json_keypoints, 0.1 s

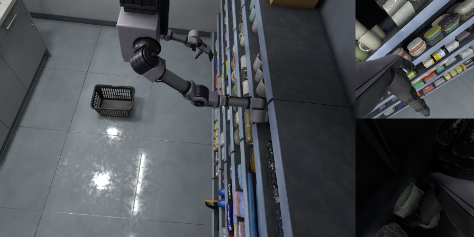R 844 -246 1351, 76 65 -4, 65 -76 0, 71, tips 14 4 124, 24 90 125, 5 89 125, -14 87 122, -36 85 110. L 395 410 984, 0 0 -100, -100 0 0, 96, tips 15 12 123, 26 -105 124, 5 -106 125, -16 -106 122, -40 -102 103. Base. Camera 170 -965 2431, 4 49 -87, 99 7 8
{"right": {"points": [753.1, -324.0, 1356.7, 814.5, -211.5, 1351.6, 873.7, -280.4, 1351.2], "thumb": [14.3, 3.5, 124.4], "index": [24.4, 89.9, 125.3], "middle": [5.0, 88.9, 125.2], "ring": [-14.3, 86.8, 121.8], "little": [-36.0, 84.9, 109.7]}, "left": {"points": [395.1, 409.7, 1103.9, 337.2, 409.7, 983.9, 453.2, 409.8, 984.0], "thumb": [15.0, 12.0, 123.1], "index": [25.9, -105.4, 124.4], "middle": [5.0, -106.2, 125.3], "ring": [-16.1, -106.3, 121.7], "little": [-39.7, -102.0, 103.2]}, "base": [0.0, 0.0, 0.000]}

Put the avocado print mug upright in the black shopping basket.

{"right": {"points": [735.4, -328.5, 1358.7, 801.7, -221.6, 1353.6, 851.1, -279.2, 1353.3], "thumb": [17.3, 43.5, 118.4], "index": [22.4, 66.9, 124.3], "middle": [5.0, 75.9, 124.2], "ring": [-14.3, 80.4, 121.8], "little": [-36.0, 82.9, 109.7]}, "left": {"points": [395.0, 409.7, 1103.9, 337.1, 409.7, 983.9, 453.1, 409.8, 983.9]}, "base": [0.0, -0.1, 0.000]}
